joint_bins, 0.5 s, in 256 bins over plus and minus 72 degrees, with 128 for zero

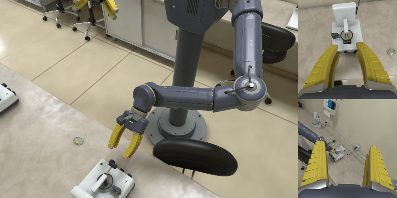R joints 79 59 -67 140 43 -45 -123, 541 -111 1302, 70 71 -7, 69 -65 32, 110. L joints 70 34 -86 95 49 -79 -78, 771 193 937, 74 5 -68, 10 -99 4, 51. Camera 1006 538 1711, -50 -42 -76, -65 76 0

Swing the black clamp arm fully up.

128 128 128 128 128 128 128 255 128 126 128 126 130 126 128 116
